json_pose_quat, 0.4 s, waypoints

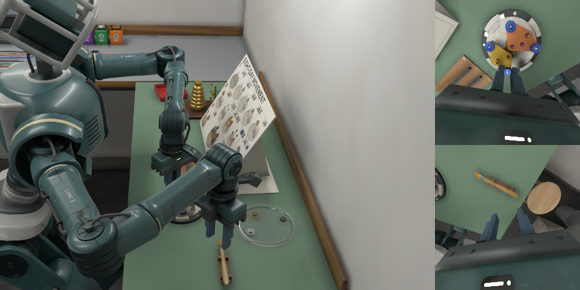R 400 -369 142, 0 0 -100, 56 -83 0, 40. L 332 -63 56, 0 0 -100, -85 -53 0, 14. Base. Camera 201 -1179 935, 18 82 -55, 98 -19 5
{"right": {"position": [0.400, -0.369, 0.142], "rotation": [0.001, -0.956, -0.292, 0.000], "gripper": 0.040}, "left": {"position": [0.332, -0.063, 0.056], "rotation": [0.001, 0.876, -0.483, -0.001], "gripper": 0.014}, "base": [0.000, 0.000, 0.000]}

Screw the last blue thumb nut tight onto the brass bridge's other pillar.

{"right": {"position": [0.400, -0.369, 0.141]}, "left": {"position": [0.332, -0.063, 0.055], "rotation": [0.001, 0.757, -0.653, -0.001], "gripper": 0.000}}
